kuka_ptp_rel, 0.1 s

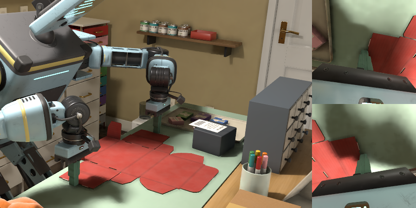R joints 112 50 -77 108 83 -97 54, 509 -256 14, 1 -2 -100, 5 -100 2, 0. L joints 120 51 -87 113 87 -92 65, 483 239 13, -1 2 -100, 5 -100 -2, 0. Torso joints 298. Base. Camera 1268 -1124 622, -48 82 -31, 85 52 6

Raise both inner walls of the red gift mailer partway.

R: PTP_REL {A1 0.59, A2 -0.32, A3 0.41, A4 -0.04, A5 0.61, A6 -0.76, A7 0.31}
L: PTP_REL {A1 0.53, A2 -0.25, A3 0.46, A4 -0.18, A5 0.65, A6 -0.69, A7 0.09}
